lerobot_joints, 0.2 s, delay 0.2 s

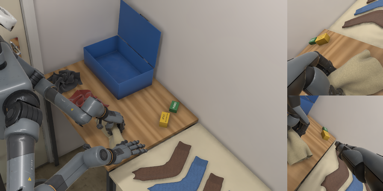R joints -46 66 -4 136 5 -30 52, 392 -327 892, 21 2 -98, 97 13 21, 29, tips 58 103 74, 34 144 95, 6 153 102, -22 144 97. L joints 29 8 -67 92 -4 -80 69, 472 -123 826, -2 0 -100, -99 16 1, 18, tips 17 -28 123, 25 -62 124, 6 -63 124, -14 -67 120. Torso joints 695. Base. Camera -135 -1134 2242, 43 57 -70, 84 -54 7
{"right_j1.pos": -45.5, "right_j2.pos": 65.5, "right_j3.pos": -3.5, "right_j4.pos": 136.5, "right_j5.pos": 4.5, "right_j6.pos": -29.9, "right_j7.pos": 51.5, "right_grip.pos": 30, "right_thumb_x.pos": 57.7, "right_thumb_y.pos": 103.1, "right_thumb_z.pos": 73.9, "right_index_x.pos": 33.5, "right_index_y.pos": 144.5, "right_index_z.pos": 94.7, "right_middle_x.pos": 5.6, "right_middle_y.pos": 152.5, "right_middle_z.pos": 101.8, "right_ring_x.pos": -21.8, "right_ring_y.pos": 144.0, "right_ring_z.pos": 97.3, "left_j1.pos": 29.3, "left_j2.pos": 8.1, "left_j3.pos": -67.5, "left_j4.pos": 92.5, "left_j5.pos": -3.8, "left_j6.pos": -79.8, "left_j7.pos": 69.0, "left_grip.pos": 19, "left_thumb_x.pos": 17.1, "left_thumb_y.pos": -27.6, "left_thumb_z.pos": 122.9, "left_index_x.pos": 24.9, "left_index_y.pos": -61.9, "left_index_z.pos": 124.5, "left_middle_x.pos": 5.6, "left_middle_y.pos": -62.9, "left_middle_z.pos": 124.3, "left_ring_x.pos": -14.3, "left_ring_y.pos": -66.5, "left_ring_z.pos": 120.5, "t1.pos": 695.1, "forward.pos": 0.0, "left.pos": 0.0, "turn_left.pos": 0.0}

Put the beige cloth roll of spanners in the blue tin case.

{"right_j1.pos": -45.6, "right_j2.pos": 65.5, "right_j3.pos": -3.5, "right_j4.pos": 136.5, "right_j5.pos": 4.4, "right_j6.pos": -29.8, "right_j7.pos": 51.5, "right_grip.pos": 30, "right_thumb_x.pos": 58.4, "right_thumb_y.pos": 103.3, "right_thumb_z.pos": 74.0, "right_index_x.pos": 33.4, "right_index_y.pos": 144.4, "right_index_z.pos": 95.1, "right_middle_x.pos": 5.6, "right_middle_y.pos": 152.5, "right_middle_z.pos": 101.8, "right_ring_x.pos": -21.7, "right_ring_y.pos": 144.1, "right_ring_z.pos": 97.2, "left_j1.pos": 29.5, "left_j2.pos": 8.0, "left_j3.pos": -66.9, "left_j4.pos": 93.8, "left_j5.pos": -3.6, "left_j6.pos": -81.2, "left_j7.pos": 68.4, "left_grip.pos": 0, "left_thumb_x.pos": 17.5, "left_thumb_y.pos": -39.9, "left_thumb_z.pos": 120.2, "left_index_x.pos": 23.9, "left_index_y.pos": -54.9, "left_index_z.pos": 122.5, "left_middle_x.pos": 5.6, "left_middle_y.pos": -58.9, "left_middle_z.pos": 123.3, "left_ring_x.pos": -14.5, "left_ring_y.pos": -66.7, "left_ring_z.pos": 120.3, "t1.pos": 695.2, "forward.pos": -0.1, "left.pos": 0.0, "turn_left.pos": 0.0}
